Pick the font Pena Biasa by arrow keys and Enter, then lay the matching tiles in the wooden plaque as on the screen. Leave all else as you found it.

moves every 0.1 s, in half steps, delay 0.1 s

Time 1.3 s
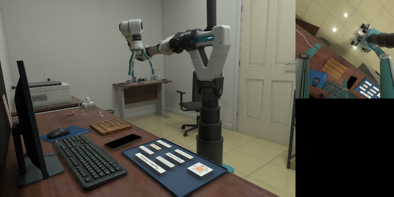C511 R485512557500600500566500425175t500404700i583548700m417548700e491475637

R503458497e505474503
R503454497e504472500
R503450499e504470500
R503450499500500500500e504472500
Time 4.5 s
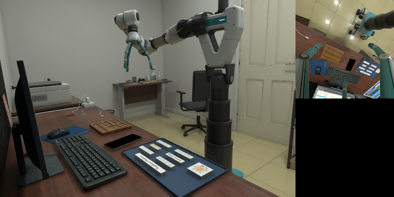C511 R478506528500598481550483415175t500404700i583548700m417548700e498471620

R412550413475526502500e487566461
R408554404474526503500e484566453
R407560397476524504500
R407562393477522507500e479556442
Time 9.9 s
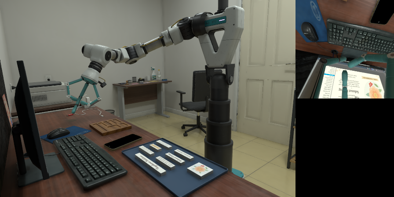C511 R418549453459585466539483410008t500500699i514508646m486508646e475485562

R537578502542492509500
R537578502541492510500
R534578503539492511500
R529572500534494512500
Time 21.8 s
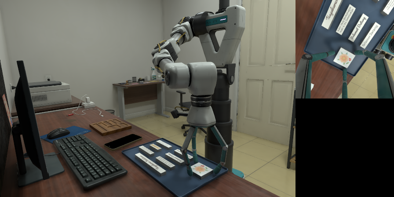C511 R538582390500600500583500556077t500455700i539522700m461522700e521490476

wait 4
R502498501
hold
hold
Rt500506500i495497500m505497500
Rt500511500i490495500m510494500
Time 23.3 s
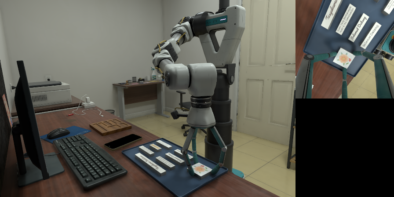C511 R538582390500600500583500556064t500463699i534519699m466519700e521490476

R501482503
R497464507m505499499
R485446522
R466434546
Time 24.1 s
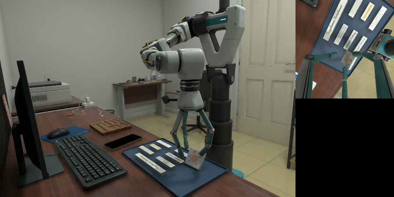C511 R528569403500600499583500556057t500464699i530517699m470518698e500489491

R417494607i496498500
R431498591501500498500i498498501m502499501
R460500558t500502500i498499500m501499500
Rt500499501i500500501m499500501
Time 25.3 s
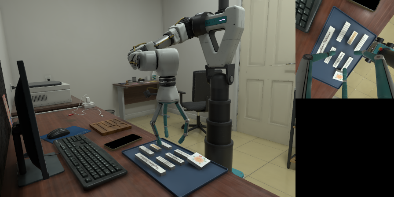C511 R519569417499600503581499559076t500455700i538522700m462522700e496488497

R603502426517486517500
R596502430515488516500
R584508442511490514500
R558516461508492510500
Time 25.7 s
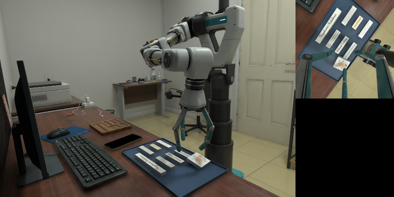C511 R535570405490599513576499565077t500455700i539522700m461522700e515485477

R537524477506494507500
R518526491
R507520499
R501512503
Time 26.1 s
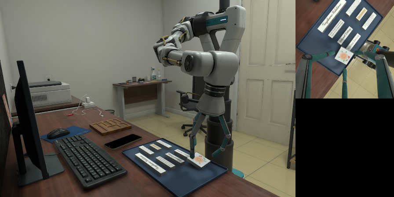C511 R541574401485598517574500567077t500455700i539522700m461522700e523485472

hold
hold
R502500501
hold
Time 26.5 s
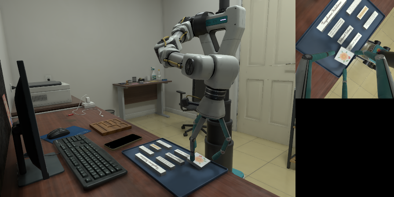C511 R541575401485598516574500567077t500455700i539522700m461522700e523486473

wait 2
R501508503502500501500
R500518504503502499500
R498524504
R498522504
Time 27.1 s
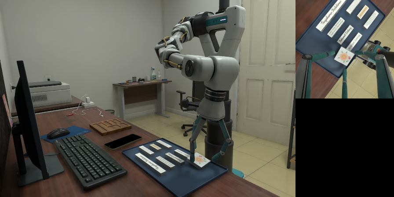C511 R541577402486597517575499567077t500455700i539522700m461522700e525487472

R498516504
R500510504
hold
hold
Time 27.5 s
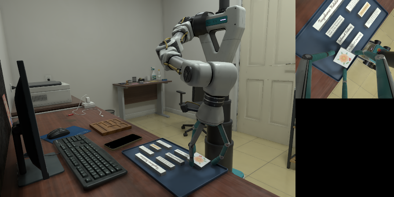C511 R540580402486597518575499566077t500455700i539522700m461522700e525488473

hold
Rt500503500i497498500m503499500
Rt500509500i493496500m507496500
Rt500512500i489494500m510494500
Rt500506500i495497500m505497500
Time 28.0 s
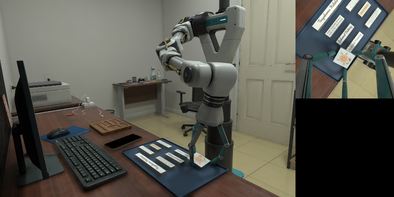C511 R540581402486597518575499566066t500462700i534520700m466520700e525488473

Rt500502499i495497499m505498499
Ri495497498
hold
R502496501i495498499
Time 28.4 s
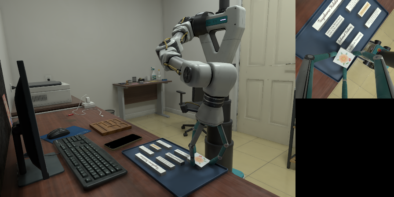C511 R540581402486597518575499566064t500463699i534519700m466519700e525488473

R502492501
R502484501
R502476501
R502468501
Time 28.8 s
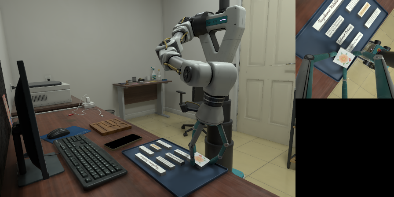C511 R540579402486597518575499566064t500463699i534519699m466519700e524487473

R502464501
R502468501
R502476501
R502486501
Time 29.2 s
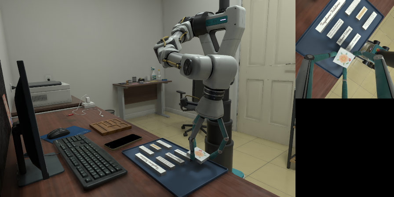C511 R540574402486597517575499566064t500463699i534519699m466519700e522485473

R502492501502500501500
hold
hold
hold
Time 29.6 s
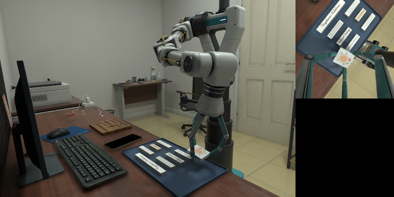C511 R540573402486597518575499566064t500463699i534519699m466519700e523485473

R490488511
R477478527498500499500
R453472553497502497500
R432476576496502494500
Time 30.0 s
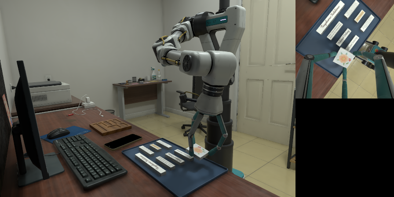C511 R538571405486597518575499566064t500463699i534519699m466519700e516484476

R417484594496504494500e387516597
R411492602496504494500
R410496604497504492500
R408496603495504491500
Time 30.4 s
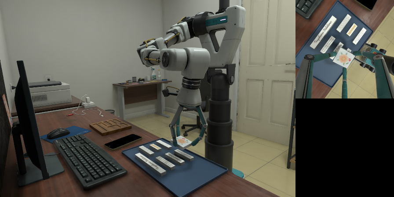C511 R526569418489598515576498565064t500463699i534519699m466519700e501486489

R408496603497504492500
R408498603496504494500i495499500
R411498602496504494500
R411498602496506494500
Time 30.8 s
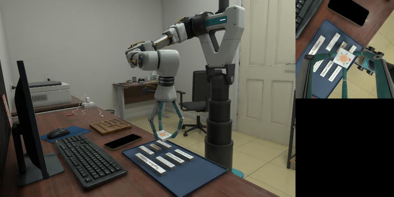C511 R508569438494599512577497563064t500463699i534519700m466519700e483487516

R409496601496506494500i494498499
R409496601495504491500
R409496601495504491500
R409498601494504493500i495498499
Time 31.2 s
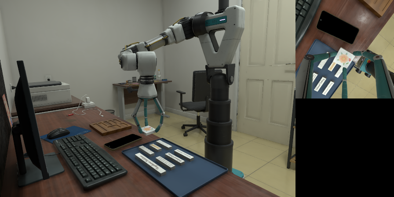C511 R493569455499600509579496561064t500463699i533519700m466519700e475485539

R411496602496504494500
R411496602496504494500m506498499
R409496601496504494500
R408498603494504493500
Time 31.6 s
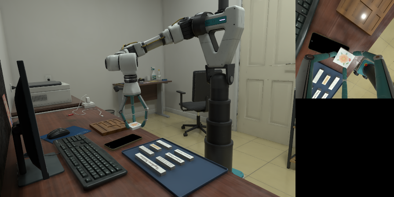C511 R477568473503600505580494560064t500463699i534519700m466519700e473481559

R409500601494504495500
R412500600494504495500
R420506591495504496500
R431512578495504496500
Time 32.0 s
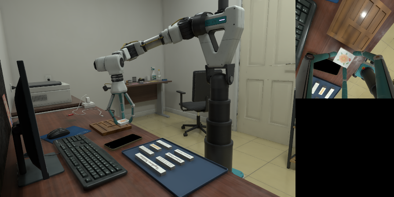C511 R462569490507600502581493558064t500463699i534519700m466519700e475477576

R449522558
R466528539498502499500
R484526521
R494520508
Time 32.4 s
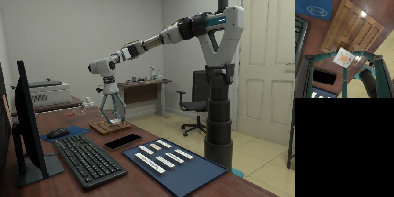C511 R453573500509600500582493557064t500463699i534519700m466519700e476477581

R501512503
R503506499
hold
hold
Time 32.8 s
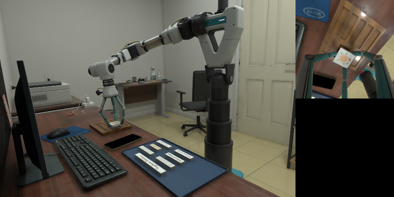C511 R452576501509600500582493557064t500463699i534519700m466519700e476478581

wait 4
R505496498
hold
hold
hold
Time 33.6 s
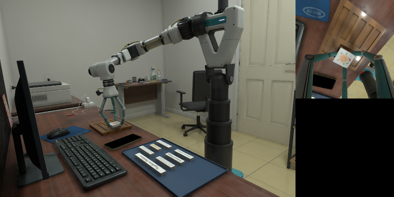C511 R453576500509600500582493557064t500463699i534519700m466519700e476478581

R497496503
R491498505498498499500
R491502505
R497506503
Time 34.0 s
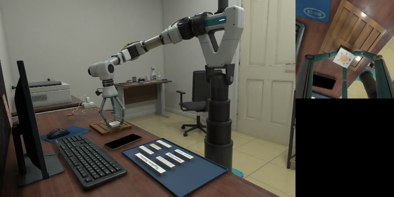C511 R451576501509600499582493557064t500463699i534519700m466519700e476478581

R501506503
R502504501
R502504501
R503506499
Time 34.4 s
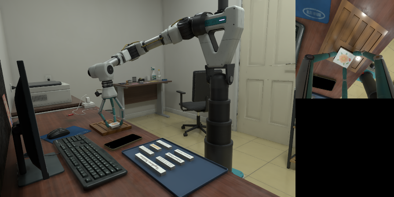C511 R451577501510600499582493557064t500463699i534519700m466519700e477478581

R503504499
R500502500
R500500500500500504500
R503500499501500507500
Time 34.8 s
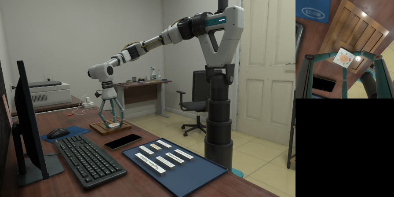C511 R450578501509600499582493557064t500463699i534519700m466519700e477479580

R506502501502500510500
R507502499502500510500t500501500i495497499
R506500501501500507500
hold
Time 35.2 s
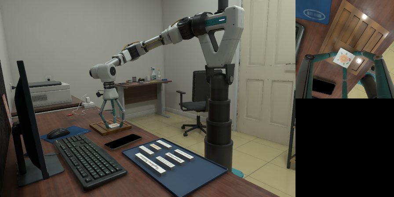C511 R451579501504600500582497557064t500462699i534519700m467519699e477479581

Rt500502500i494498499m505499499
R503498499
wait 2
Rt500501500i497499500m502499500
Rt500499500i500499500m500499500
Ri501500500m499500500
Rt500498500i501501500m499501500
Rt500497500i502502500m498502500
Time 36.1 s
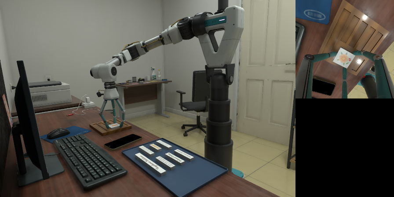C511 R451579501503600500582497557066t500462699i535519700m465519699e477479581

Rt500496500i503502500m497502500
Rt500495500i503502500
Rt500495500
Rt500496500
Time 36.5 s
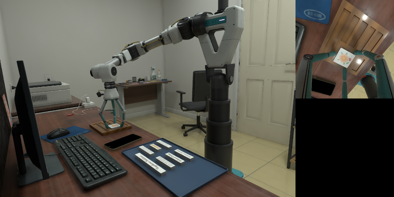C511 R451579501503600500582497557073t500458699i538521700m463521699e477479581

hold
hold
R502496501t500499501
R502492501
R502486501
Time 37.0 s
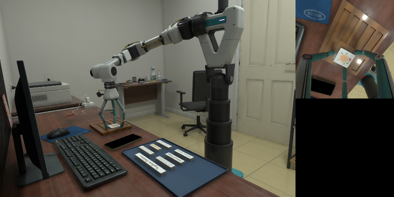C511 R451579501503600500582497557075t500455700i538521700m463521699e477478581

R503476497
R504462495t500501500
R517446483i499500500
R532430464
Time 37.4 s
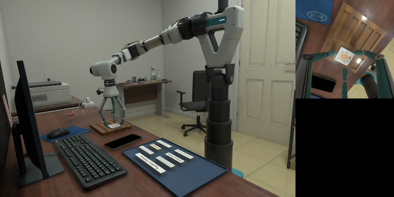C511 R451574500503600500582497557075t500455700i538522700m463521699e476477582

R554432441499500502500
R570448420
R581468407501502503500e485508433
R586484401
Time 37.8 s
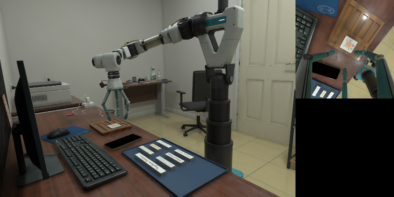C511 R460565490502600499582498557075t500456700i538522700m463521699e475476578

R587492399
R588496400500502500500
R588498400
R588498402499502502500
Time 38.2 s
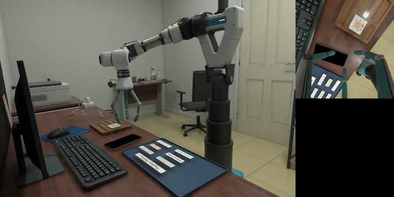C511 R476564471502600500583499556075t500456700i538522700m463521699e473480559

R588498402
R588498400
R586498401501502503500
R586500401
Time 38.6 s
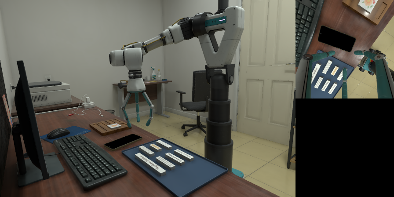C511 R490564453501600500583499555075t500456700i538522700m463521699e475484541

R580504409
R573510419
R559516435
R542524453497502501500
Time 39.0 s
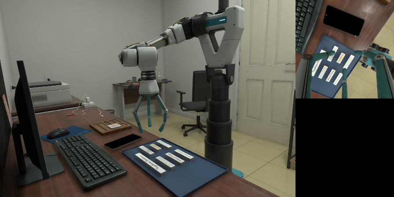C511 R502566439500600501584499555075t500456700i538522700m463521699e480487524

R526526472
R515524487
R506516496
R503510499
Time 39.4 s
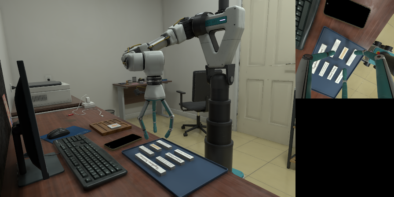C511 R505570435500600500584500554075t500456700i538522700m463521699e482490521

hold
hold
hold
R503506499t500503500i497499500m502499500
R503512499500498500500t500509500i492496500m507496500
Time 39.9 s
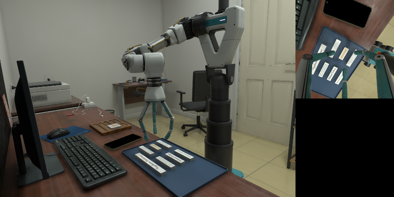C511 R505571435500600499584500554073t500456700i537521700m463521699e482490521

R502518501t500512500i489494500m510494500
R502518501t500513500i489494500m510494500
R502518501t500502499i498499499m501500500
R500518500502498501500t500506499i494496499m506497499
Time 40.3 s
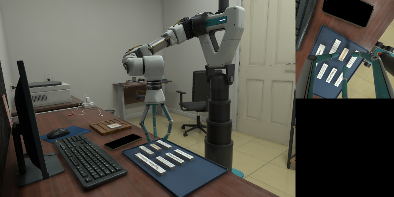C511 R505574435500600500584500555047t500470700i526515700m473515699e483491521

R500518500t500504500i498498500m502499500
R500518500i496498500m504498500
R502518501t500501500i498499500
R502518501t500504499i494497499m506497499
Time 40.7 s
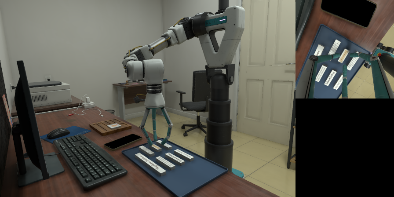C511 R505578435500600500583500556040t500474700i522513699m477514699e484493520

R502518501t500501500i499500500m500499500
R503518499m500499500
R503512499
R503508499
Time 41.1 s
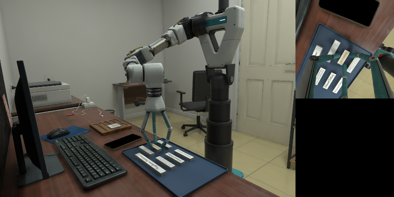C511 R505581435500600501583500556036t500475700i521513699m478512699e485494520

hold
hold
hold
Rt500503500i499499501m502500501
Rt500505500i497497501m504499501
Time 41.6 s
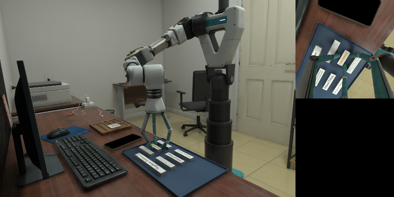C511 R505582435500600500583500556036t500476700i521513699m478512699e485494520

Rt500505500i496497500m504498500
Rt500504500i495497500m505497500
Rt500503499i495497498m504497498
Rt500504498i495497498m505497498
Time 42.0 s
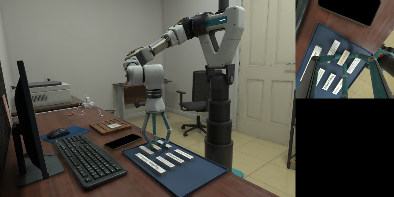C511 R505582435500600500583500556028t500480700i517510700m483511700e485494520

Rt500506498i495496498m505496498
R502496501t500507499m502497500
R502490501t500505499i498495499
R501474503500498500500
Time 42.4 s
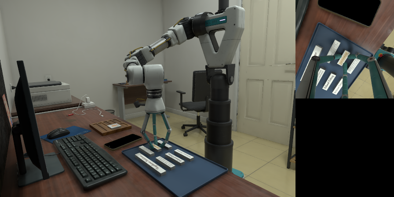C511 R505582435500600500583500556024t500481700i515510699m485510699e485494520

R498458510
R486442531499498497500
R469436556
R453444582500500496500i499495499m500496499
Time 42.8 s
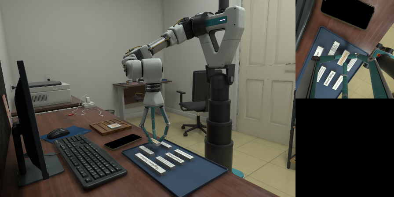C511 R502573439501600500583499556024t500480700i515509699m485510699e481491526

R445460600503500495500
R440480611503500493500
R439490613503498493500
R439496613
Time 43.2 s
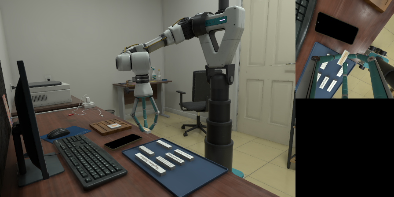C511 R492569457504600501582496556024t500480700i515509699m485509699e475487545

R437496612503498495500
R439498613501500494500
R437498612502500492500
R438498615e504464605
